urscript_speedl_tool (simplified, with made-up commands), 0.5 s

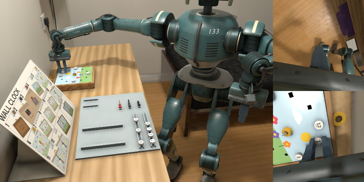R -445 638 1296, 0 100 1, -99 0 -13, 18. L 353 542 692, 0 100 1, -83 0 55, 0. Base. Camera 690, -1 52 85, 100 3 0

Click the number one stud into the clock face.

right: speedl(in_tool([0.000, 0.000, 0.003, 0.00, 0.00, 0.00]), a=5)
right: rq_move(255)
left: speedl(in_tool([0.000, 0.000, 0.000, 0.00, 0.00, 0.00]), a=5)
left: rq_move(255)
set_base([0.000, 0.000, 0.000])
